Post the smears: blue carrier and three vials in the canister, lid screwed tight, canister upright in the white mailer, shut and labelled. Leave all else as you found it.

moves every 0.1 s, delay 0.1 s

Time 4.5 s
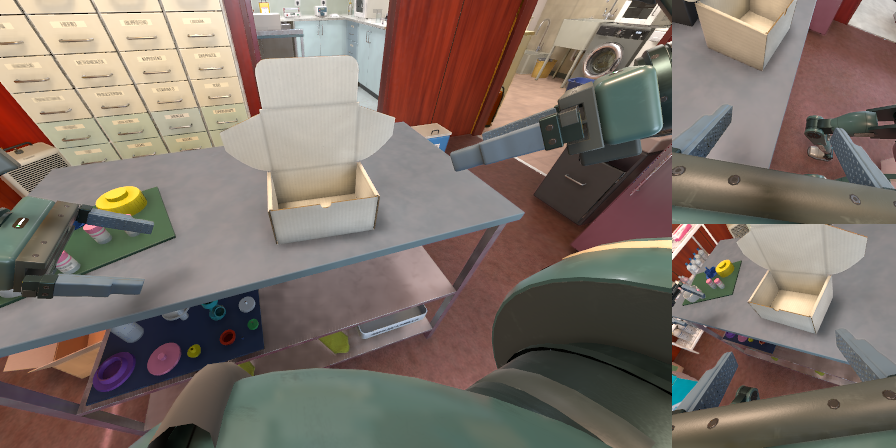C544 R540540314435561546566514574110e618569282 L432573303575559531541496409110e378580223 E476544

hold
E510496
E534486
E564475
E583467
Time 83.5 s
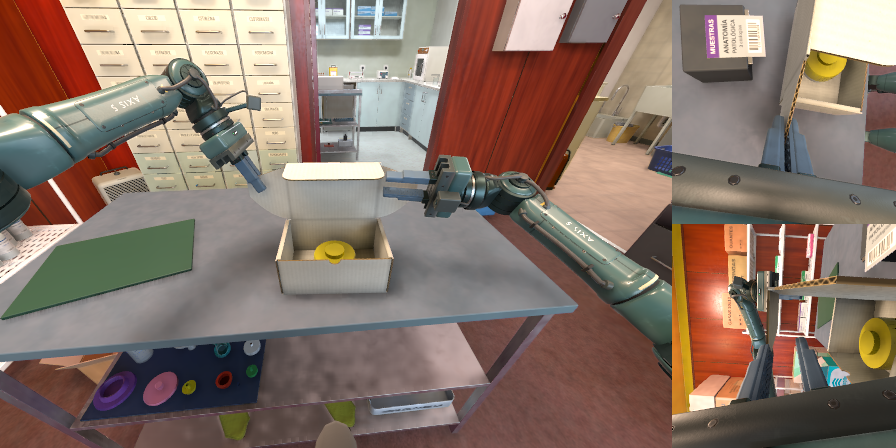C535 R522554350400499510501596529032e609576280 L461563366547588499499500400002e408531298 E500534

R516489501518488484500
R516488503521485480500
R517488504523484478500
R517489506524483477500
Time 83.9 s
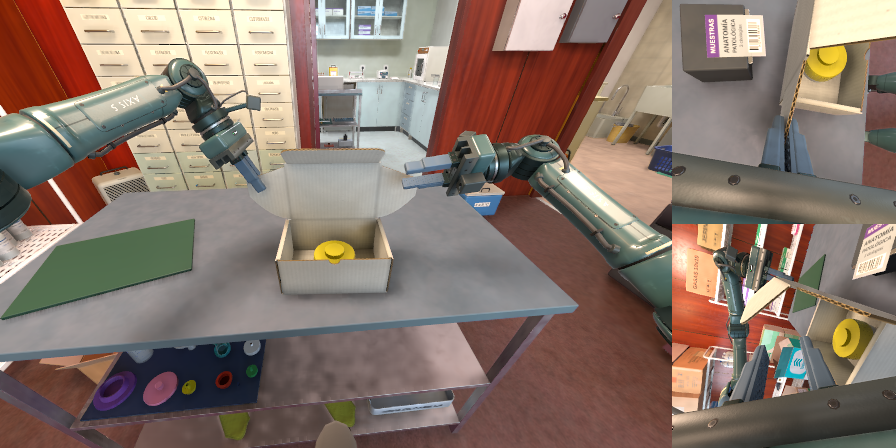C535 R530550350402520495515583553036e607566287 L461563366547588499499500400002e408531298 E500534

R516493508524483477500
R512497511524483478500
R509500512524484478500
R507502514524484477500
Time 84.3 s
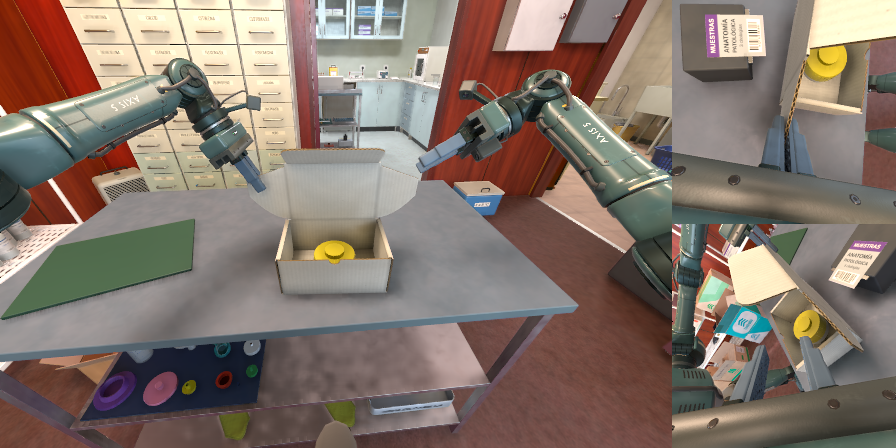C535 R537547354417555486520552583036e598549296 L461563366547588499499500400002e408531298 E500534

R507504516524484477500
R505505515522486480500
R503506512518488483500
R499510510513491488500
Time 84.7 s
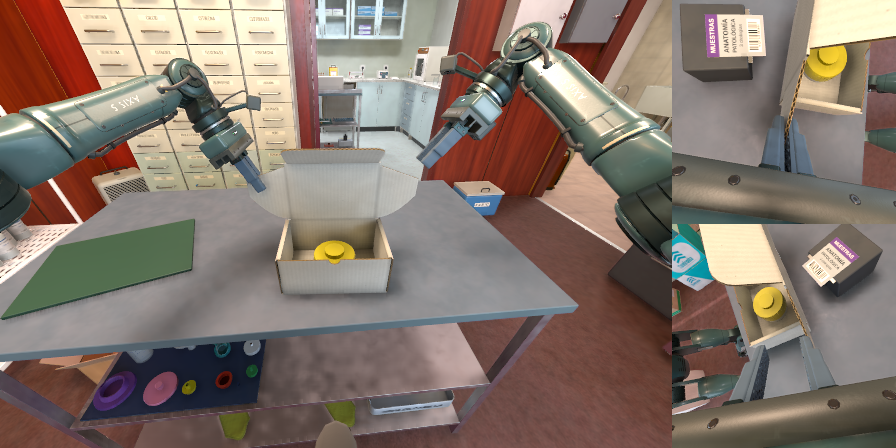C535 R540548362445583495507510599036e589537300 L461563366547588499499500400002e408531298 E500534

R494515509508495493500
R489523505503498497500
R486528502
R486527501
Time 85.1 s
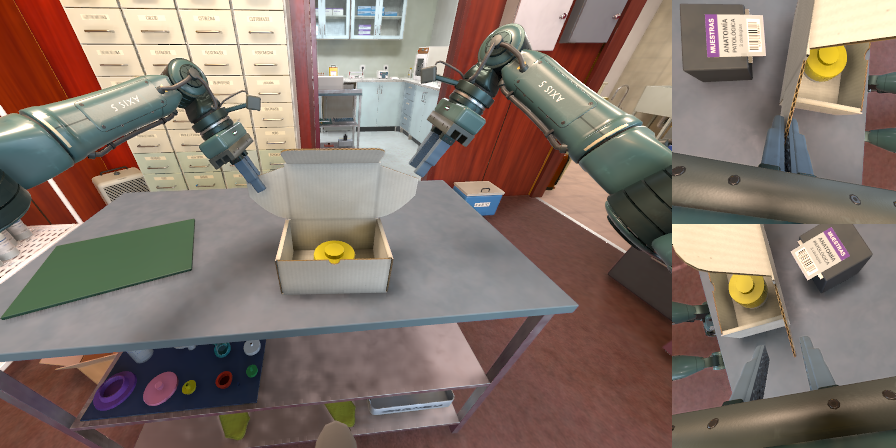C535 R538555364453588500501500600036e588538301 L461563366547588499499500400002e408531298 E500534

R488523500500500501476
R493514500
hold
hold
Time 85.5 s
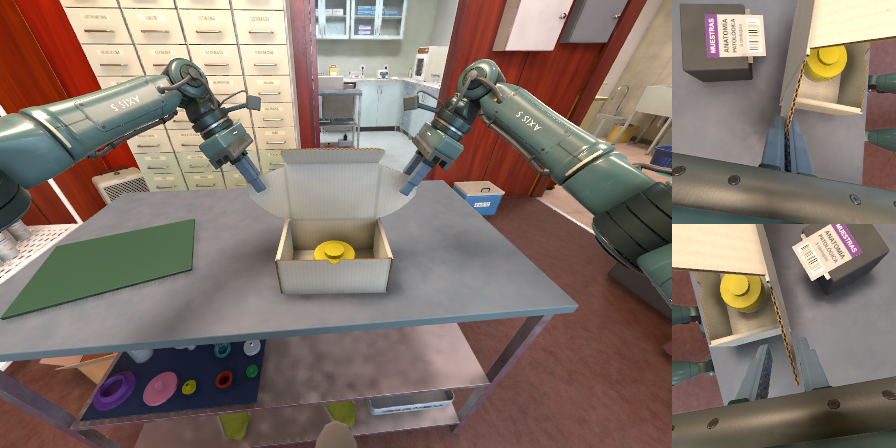C535 R533564364453588500500500600024e588544301 L461563366547588499499500400002e408531298 E500534

hold
hold
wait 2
R499500502500499500497
R499500504500498500500 L500500499500499500500
